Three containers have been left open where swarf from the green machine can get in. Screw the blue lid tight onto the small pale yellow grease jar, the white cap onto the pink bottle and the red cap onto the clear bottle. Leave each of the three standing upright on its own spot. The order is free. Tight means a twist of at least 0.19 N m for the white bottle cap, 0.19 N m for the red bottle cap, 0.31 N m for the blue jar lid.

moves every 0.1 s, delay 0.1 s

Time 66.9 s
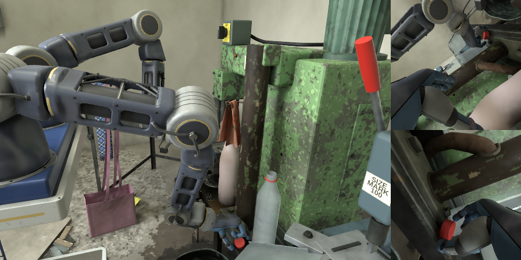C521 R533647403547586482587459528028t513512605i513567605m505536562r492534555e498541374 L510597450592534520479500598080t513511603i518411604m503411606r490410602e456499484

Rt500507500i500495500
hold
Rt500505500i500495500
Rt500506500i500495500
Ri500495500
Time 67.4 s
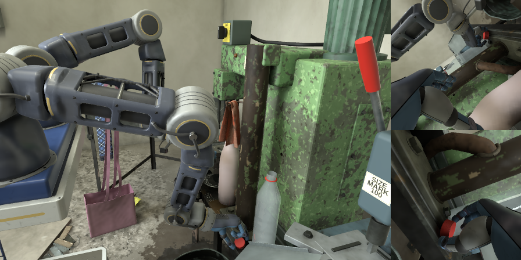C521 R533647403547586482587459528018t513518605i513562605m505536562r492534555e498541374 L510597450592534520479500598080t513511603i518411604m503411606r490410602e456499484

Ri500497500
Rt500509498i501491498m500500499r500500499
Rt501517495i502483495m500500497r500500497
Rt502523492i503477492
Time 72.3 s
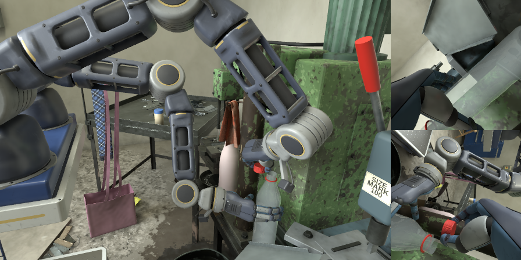C521 R541581396535577554416500554013t512522604i512559605m505537553r492536547e491487373 L548612400583517553447500585080t513511603i518411604m503411606r490410602e478535441

L508500505
hold
hold
L499499500t500498501i500501501m500501500r500501500
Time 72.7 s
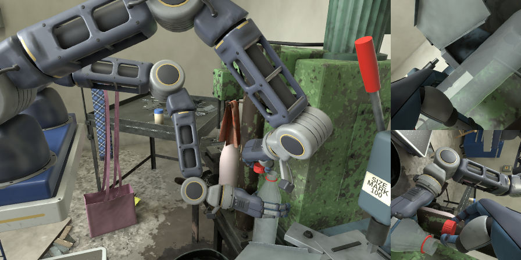C521 R541581396535577554416500554013t512522604i512559605m505537553r492536547e491487373 L552612402583517553447500585080t513511603i518411604m503411606r490410602e478535442

L500499500t500495501i500505501m500505499r500505500
L501499501i500506501m500505500r500505500
Lt500495501i500507501m500505500r500505500
Lt500496501i500505500m500505500r500505500
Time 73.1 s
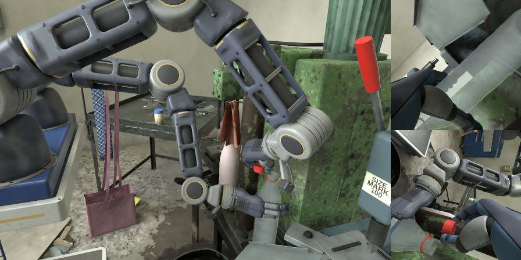C521 R541581396535577554416500554013t512522604i512559605m505537553r492536547e491487373 L553612403583517553447500585077t512506604i518418605m503416605r490415602e478535442

Li500504500m500505500r500505500
Li500504500m500505500r500505500
Lt500504499i500499500m500505500r500505500
Li500499500m500505500r500505500
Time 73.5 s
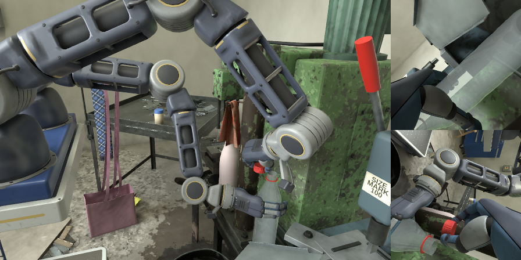C521 R541581396535577554416500554013t512522604i512559605m505537553r492536547e491487373 L552612403583517553447500585070t513504605i518422605m503422605r490422602e478535442

Lt500504499m500505500r500505500
Lm500505500r500505500
Lm500505500r500505500
Lm500505500r500505500
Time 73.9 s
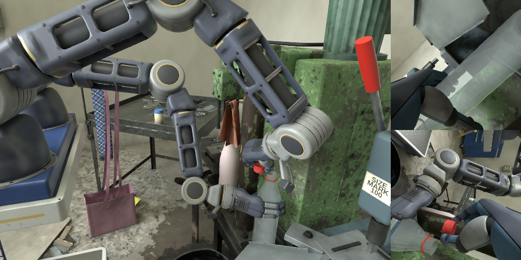C521 R541581396535577554416500554013t512522604i512559605m505537553r492536547e491487373 L552612403583517553447500585071t513508604i518420605m503428605r490428602e478535442

Lm500505500r500505500
Lm500505500r500505500
Lm500505500r500505500
Lm500505500r500505500
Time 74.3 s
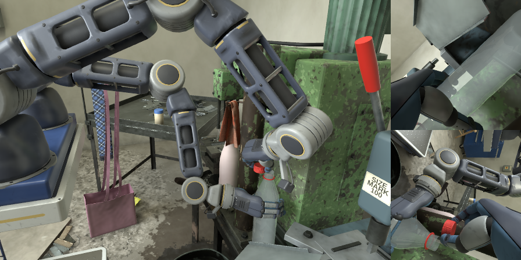C521 R541581396535577554416500554013t512522604i512559605m505537553r492536547e491487373 L552612403583517553447500585069t513508604i518420605m503433605r490434602e478535442

Lt500498501m500501500r500502500
Lt500487503i500505501m500501500r500497500
Lt500477503i500510501m500503499
Lt501473502i500513500m500507498r500499500
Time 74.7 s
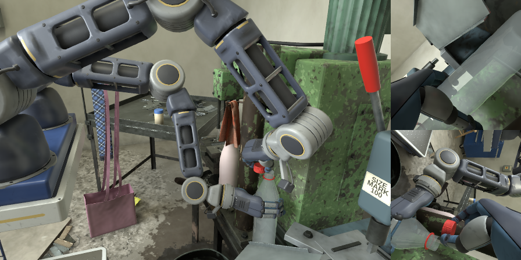C521 R541581396535577554416500554013t512522604i512559605m505537553r492536547e491487373 L552612403583517553447500585063t512504605i518423606m503433606r490433602e478535442

Lt501481501m500511497r500506499
Lt500485500m500513497r500507499
Lt500486499i500506500m501514497r500507499
Lr500507499
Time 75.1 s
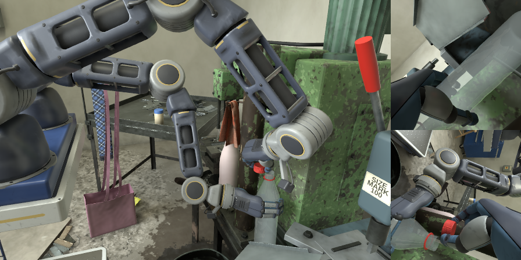C521 R541581396535577554416500554013t512522604i512559605m505537553r492536547e491487373 L552612403583517553447500585047t513493606i518431606m503435606r489434602e478535442

Lt499487499i500505500
hold
hold
R503498504496497501500
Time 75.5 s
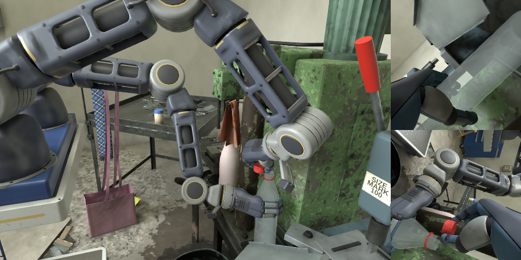C521 R541581396535577554416500554013t512522604i512559605m505537553r492536547e491487373 L553612403583517553447500585046t514492606i518432606m503436606r489436602e478535442

R508498507492494502500
R514499511487491503500
R516500513485490504500
R513501511488492503500 Lt497488500
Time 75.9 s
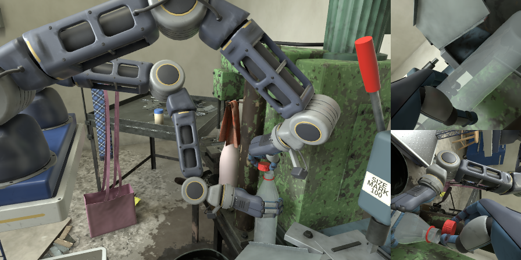C521 R546581400525586544410504543013t512522604i512559605m505537553r492536547e492493380 L553612402583517553447500585045t514492606i518432606m503436606r489436602e478535442

R509502507492495502500
hold
hold
hold
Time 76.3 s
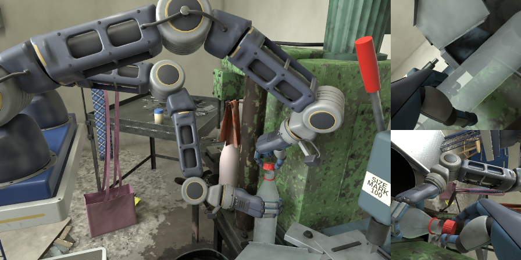C521 R548582402521590538408505539013t512522604i512559605m505537553r492536547e493497383 L552612403583517553447500585046t512493606i518432606m504436606r489436602e478535442

hold
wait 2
R500500501
R500501501
R499503500
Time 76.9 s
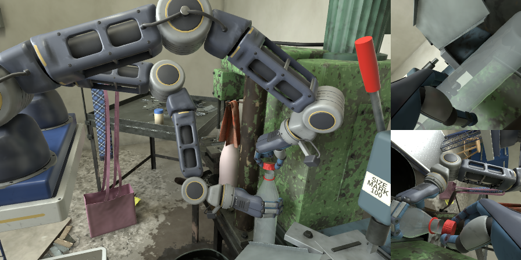C521 R548582402521590539408505539013t512522604i512559605m505537553r492536547e493497383 L552612403583517553447500585046t512493606i518432606m504436606r489436602e478535442

R499503500
R499502499
R499500497
R498500496503500498500
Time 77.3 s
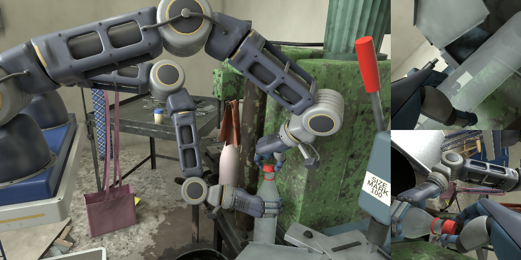C521 R548584402521590539408505539013t512522604i512559605m505537553r492536547e494498382 L552612403583517553447500585046t512493606i518432606m504436606r489436602e478535442

R497501496509499496500
R498502496513499494500
R499502497515499494500
R499502498512499495500
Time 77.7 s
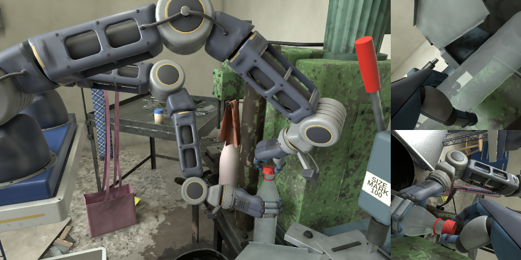C521 R548584401527580553408506539013t512522604i512559605m505537553r492536547e495497377 L552612403583517553447500585046t512493606i518432606m504436606r489436602e478535442

R498503499
R499503500
R499502500
R499502500
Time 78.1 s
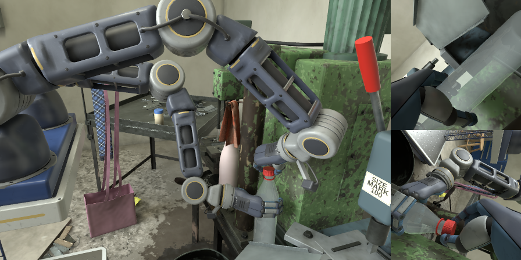C521 R548586401529577557408506538013t512522604i512559605m505537553r492536547e495498375 L552612403583517553447500585046t512493606i518432606m504436606r489436602e478535442

R499502500
R499502500 Lr501504500
hold
hold
R499501501498509501500 Lr501502499
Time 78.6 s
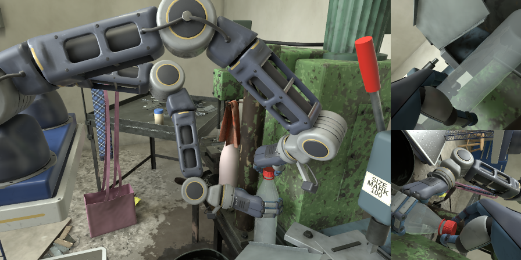C521 R548586401529577557408506538013t512522604i512558605m505537553r492536547e495499375 L552612403583517552447500585046t513493606i518432606m504436606r490436602e478536442

R498501502495519503500
R497500503492528505500
R497500504491535508500 Lr500505499
R498500503492538510500
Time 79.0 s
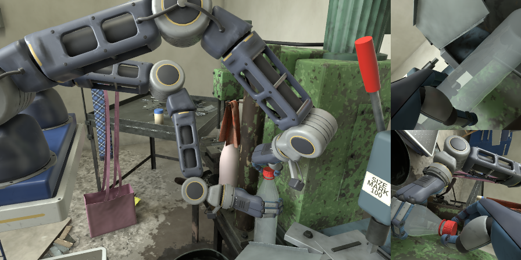C521 R548586401539583540424505564013t511522604i512559605m505537553r492536547e491489379 L553612403583517552447500585046t513493606i518432606m504436606r490436602e478536442

R499500503493538511500
R499500503494539512500
R500500503496539513500
R501500502498538514500
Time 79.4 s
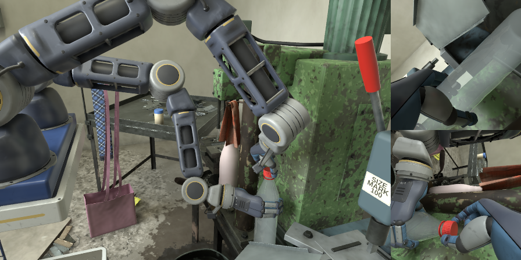C521 R548586401539592510470503595013t511522604i512559605m505537553r492536547e486481385 L553612403583517552447500585046t513493606i518432606m504436606r490436602e478536442

R501500501500538514500
R501501501502539514500
R501500500504539513500
R501500499507538513500t505523492
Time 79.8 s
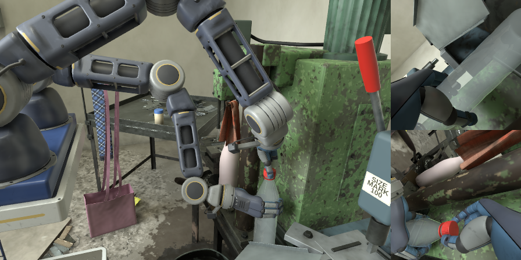C521 R548586402519598495525501597013t511522604i512559605m505537553r492536547e483478389 L553612402583517552447500585046t512493606i518432606m504436606r490436602e478536442

R501501499509538512500
R501501498510538511500
R500501498512538510500e498498502
R500501497514537508500
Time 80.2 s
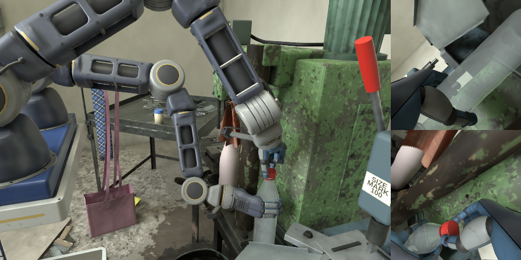C521 R548586402503600501567498574013t512522604i512559605m505537553r492536547e482477389 L552612402583517552447500585046t512493606i518432606m504436606r490436602e478535442

R499501497514536507500
R498501497513534505500
R498502498512530503500e497501511
R498501499510522501500
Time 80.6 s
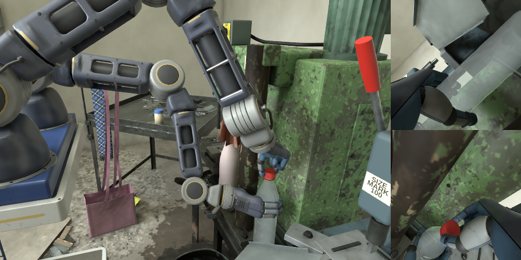C521 R548586401499597523597495524013t512522604i512559605m505537553r492536547e480475391 L552612403583517553447500585046t512493606i518432606m504436606r490436602e478535442

R498501499507515501500
R498501499504509500500 Lt500487499r501504500
R499501500501503500500
R499501500
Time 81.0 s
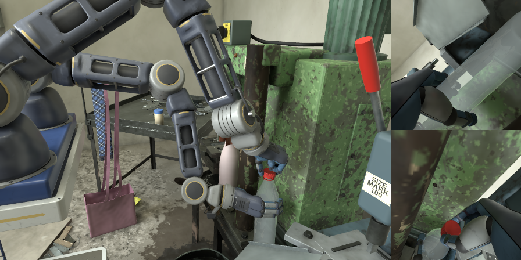C521 R548587401504595532600494504013t512522604i512559605m505537553r492536547e479475393 L552612403583517553447500585045t512493605i518432606m504436606r490436602e478535442

hold
R499499500
hold
hold
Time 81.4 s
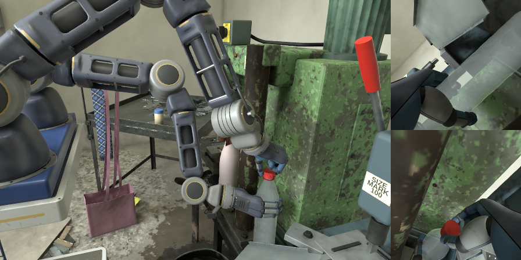C521 R548586401504595531600495504013t512522604i512559605m505537553r492536547e479475393 L553612403583517552447500585045t512492605i518432606m504436606r491436603e478535442

hold
R499500500500498500500t503519494i503480494
R499501500500495500500t501508498i501492498
R499501500500494500500t500499500i500501500
R499501500501494500500t500497500i500503500
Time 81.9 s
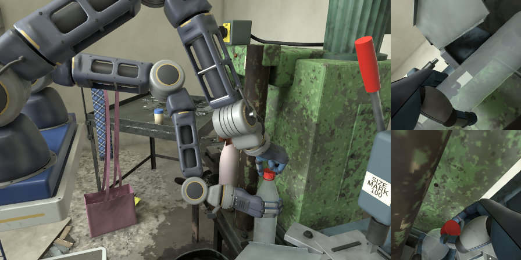C521 R548587401502595531599495510015t513521604i512560605m505537553r492536547e480475391 L552612403583517552447500585045t513492605i518432606m504436606r491436603e478535442

R499500500501494500500t500496500i500504500 Lt500487500i500502500m499510496r500503499
R500499500499493500500t499491500i500508500m500499503r500499503 Lt501483499i500510499m500515496r500507499
R500497500496489499500t500492500m500500505r500499504 Lt501481497m500517496
R500496501492483498500t500495500i501502500m500500505r500499504
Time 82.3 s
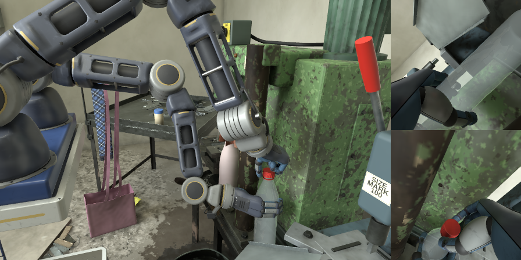C521 R548587401498596529597495522026t512514605i512567605m505537556r492535549e481476387 L553612403583517553447500585043t514492605i518434606m503438606r490437602e478535442

R501495502488474496500t500499500m500500505r500499505
R500495502485466495500m500500504r500499504e502502499 Lt499481497i500506499r500506499
R499496502485463492500m500500503
R498497502486463490500r500500502
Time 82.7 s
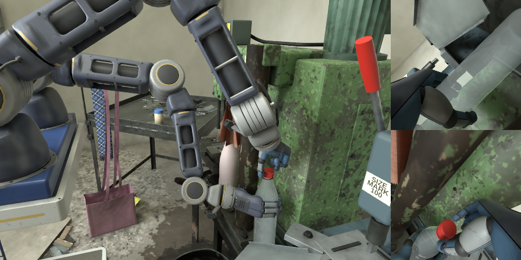C521 R548585402498600508577496564027t512512605i513567605m505537561r492534554e482476387 L552612403583517553447500585041t514491604i518435605m503440606r490439602e478535442

R498497501487463489500
R497498502489462488500
R496499501491462486500
R496500500494462485500
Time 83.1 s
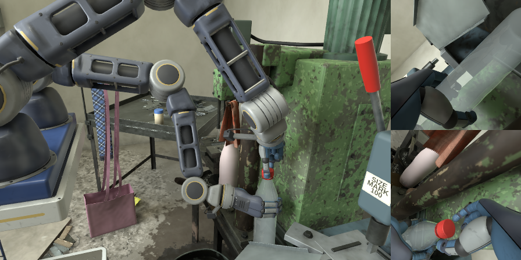C521 R548585402517598494530500596027t512512605i513566605m505537562r492534556e483477387 L552612403583517553447500585040t514491604i518435605m503440606r490439602e478535442

R497500499496461485500 Lt498482498m501514495r500506499
R497500498498460485500
R497500497501459485500
R497500497503458486500
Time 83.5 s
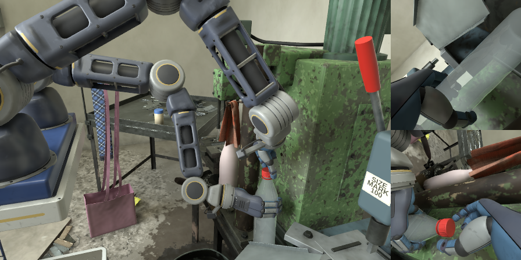C521 R548585401538592508471503596027t512512605i513566605m505537562r492534556e486480382 L552612403583517553447500585041t514491604i518436605m503440606r489439602e478535442

R498500496506458487500
R499500496508458488500 Lt497482498r501506499
R500500496508462490500
R501500497508468493500
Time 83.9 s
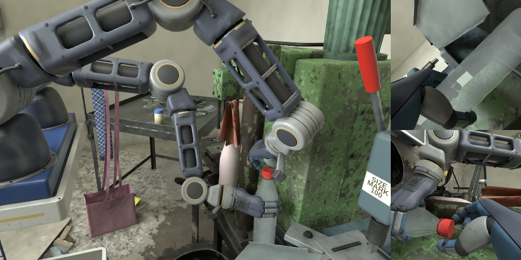C521 R547585401539582542421505562027t512512605i513566605m505537562r492534556e492490376 L552612403583517553447500585040t513491604i518436605m503440606r490439603e478535442

R501500497507476495500
R500500498505483497500
R499499499502491499500
R499499500
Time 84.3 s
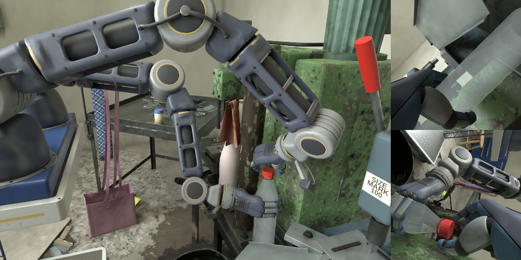C521 R547585400529577557408506539027t512512605i513566605m505537562r492534556e495497373 L552612402583517553447500585040t513491604i518436605m503440606r490439603e478535442

Lt497482498m501515494r500507498
hold
hold
hold
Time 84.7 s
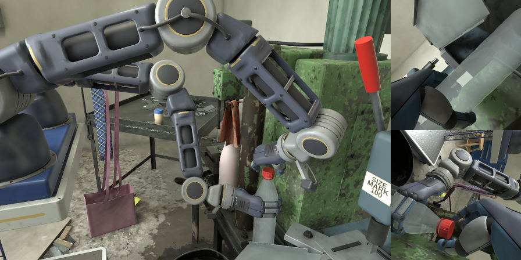C521 R547585401529577557408505539027t512512605i513566605m505537562r492534556e495497373 L552612402583517553447500585041t512491604i518436605m504440606r490440602e478535442

R499499501
hold
R499499501
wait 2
Rt500505500i500495500
R498500501
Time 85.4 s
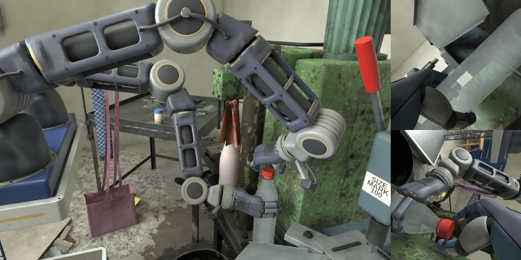C521 R547585401529577557408505539026t512513605i513566605m505537562r492534556e495497373 L552612403583517553447500585041t512491604i518436605m504440606r490440602e478535442

Rt500505500i500495500
R498500501t500505500i500496500
R498500500i500496500
R499501500500501500500t500499500i500496500
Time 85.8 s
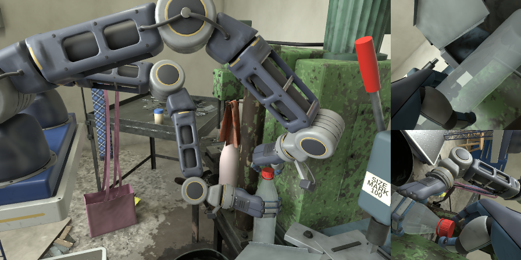C521 R547586401529577557408506539018t512518605i513560605m505537562r492534556e495497374 L552612403583517553447500585040t512492604i518436605m504440606r490440602e478535442

R499500501498508501500i500496500
R498499502495518503500t500507499i500496499
R497498503493528505500t502520495i502486496m500500498r500500498
R498498503491534507500t504530490i504477491m500500497
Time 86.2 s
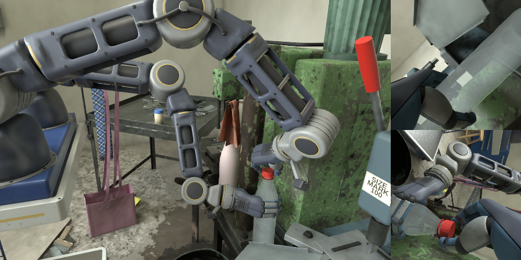C521 R547586401536580547417505555016t512518605i513557605m505537562r492534556e492490376 L553612403583517553447500585040t512492604i518436605m504440606r490440602e478535442

R498498504492537509500t504532488i504473489r500500497
R499498503493538511500i502472488m500500497
R500498503495538512500t505530488r500500498
R501498503496537512500i502473488m500500497r500500498
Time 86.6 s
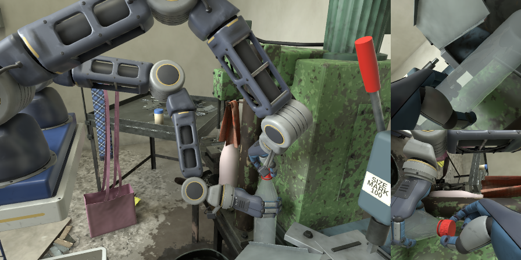C521 R547586402541590516457504590013t511521604i516556605m505537558r492534552e487482382 L552612402584517552447500585040t513492604i518436605m504441606r490440602e478536442

R501498502498537513500r500500498
R501498502501537513500 Lm500515493r501506499
R501498501503537513500t507530488m500500498r500500498
R502498501505537513500
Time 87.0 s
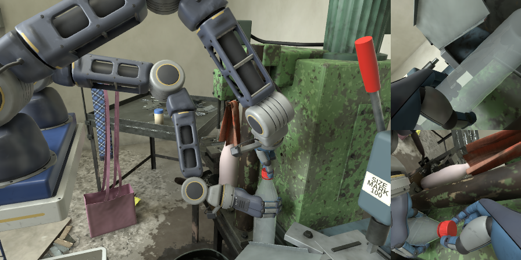C521 R547586402525597496511501599013t511521604i513556605m505537556r492534550e483478386 L552612403583517552447500585040t513492604i518436605m503441606r490440602e478535442

R502498500507537513500
R502499499508537512500m500501498r500501498
R501499499510536510500
R500499499511535509500
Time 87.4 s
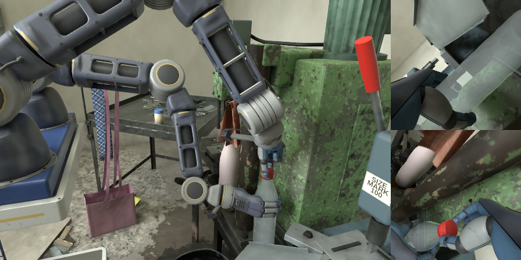C521 R548586402506600497557499582014t512521604i512556605m505537554r492534549e482476387 L552612403583517552447500585040t512492604i518436605m503441606r490440602e478535442

R500499498511530507500
R500499498510525505500r500501499
R500499499508521503500e498500504
R500499499507517502500t512530488
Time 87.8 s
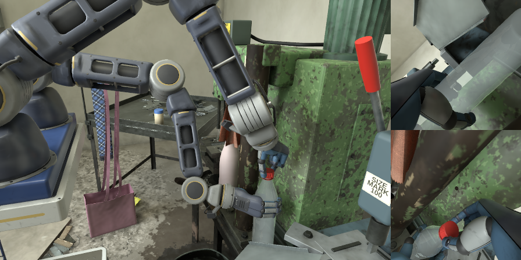C521 R548586402496599514589497545013t507521604i513556605m505538553r492535547e481475387 L553612403584517552447500585039t511491604i518436605m503442605r490441602e478535443

R499499499506513501500
R499499499504510501500t515530488
R500499500502505500500 Lt500482498i499505500m501513495r500506499
hold
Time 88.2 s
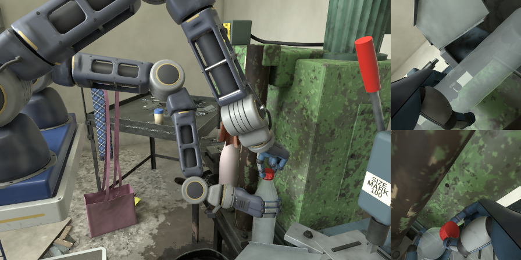C521 R548586401497598521596496529013t506521604i513556605m505538553r492536547e480474388 L553612403584517552447500585039t511491604i518436605m503443605r490441602e478535443

hold
R499500501500498500500t513523493i503479493 Lt501486499i500505499m501510496r500504499
R500499501501496500500t505508499i501493498 Lt500496500i500502500m500503499r500501500
R500499500501495500500t499499500i499501500 Lt499501500i500499500m500499500r500499500
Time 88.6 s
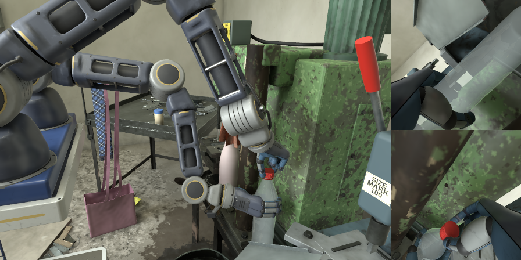C521 R548586402497598521595496531013t507521604i515557605m505538553r492536547e481475386 L553612403584517552447500585039t512491604i517436605m503442605r490442602e478535443

R500499500500494499500t499497500i499503500 Lt499503500i500496500m500497500r500496500
R499499500500494499500t499495500i499504500 Lt499504500i500495500m500495500r500495500
R499498500500495500500t504483500i499517500m500499504r500499504 Lt500515500i500483499m500477499r501482500
R500491499500499500500t506481500i499517500m500498506r500498505 Lt501520498i500474497m501472500r500475500
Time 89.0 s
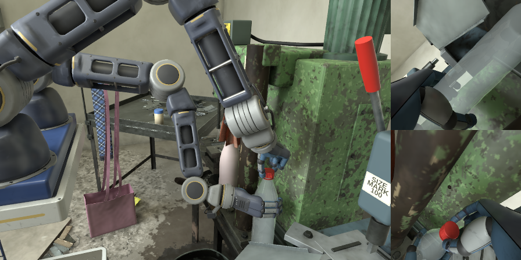C521 R548586402496598521592496539020t505517604i514561605m505538553r492536547e482475384 L553612403583517552447500585050t511496604i518430605m503437605r490436603e478535442

R499482497500503500500t505487500m500498506r500498506 Lt501514499i500482498m501477500r500481499
R497474493500504500500t504496500m500500505r500499505 Lt501505499i500494499r499489499
R496470488500504500500i500501500m500501504 Lt501499501i500502501m500497500r500494499
R495472484500505500500r500500502e486480493
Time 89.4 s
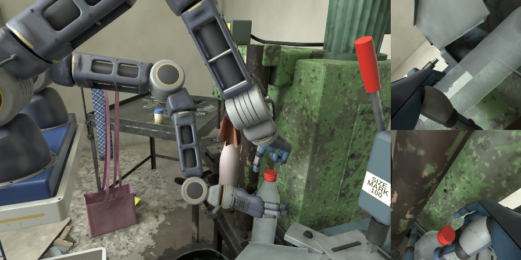C521 R547578400496598521593496536042t512501604i513577605m505536560r492533554e477467381 L552612402583517552447500585080t512512603i518409604m504410605r490413602e478535442

R494478482500505500500e488484494 L499499500r500498500
R495484485500504500500 L498499499
R496489488500504500500
L498498499
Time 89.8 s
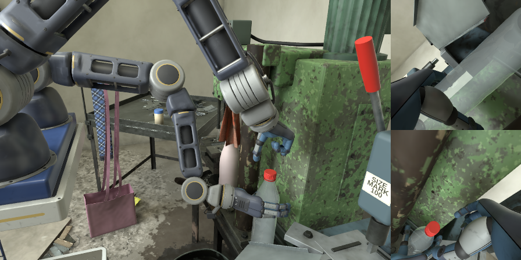C521 R546569393498598522595496530043t513502604i513577605m505537562r492533555e472462379 L552612402583517553447500585080t513511603i518411604m503410605r490410602e478535442

R499498498500501500500 L497499499
L493499496
L487499492
L481498488
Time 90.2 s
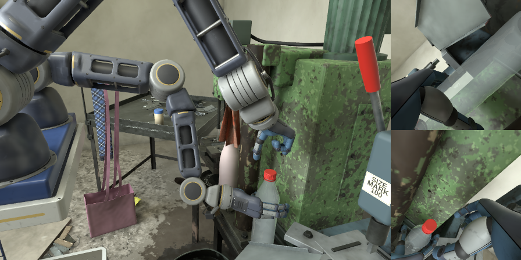C521 R545569392498598522596496528043t513502604i513577605m505537562r492533555e472461379 L550612401583517552447500585080t513511603i518411604m503410605r490410602e478535441

L476499485
L474499484e500503496
L474499483
L476499485
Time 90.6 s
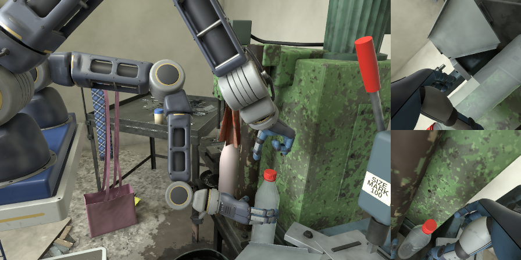C521 R545569392498598522596496528043t513502604i513577605m505537562r492533555e472461379 L540612395583517552447500585080t513511603i518411604m503410605r490410602e479536439

L478500487
L483500490
L488499493
L494499496
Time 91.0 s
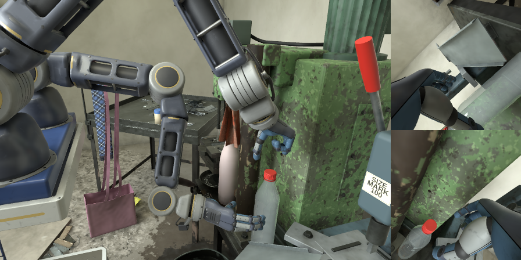C521 R545569392498598522596496528043t513502604i513577605m505537562r492533555e472461379 L532612389583517552447500585080t513511603i518411604m503410605r490410602e479537436

hold
hold
hold
hold
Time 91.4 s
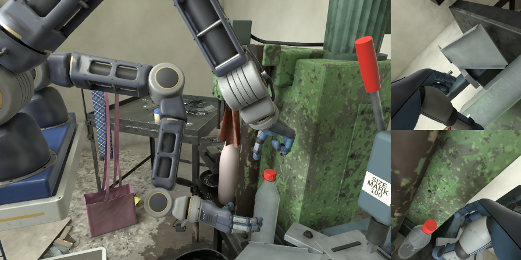C521 R545569392498598522596496528043t513502604i513577605m505537562r492533555e472461379 L531612389583517553447500585080t513511603i518411604m503410605r490410602e479537435

hold
hold
hold
hold
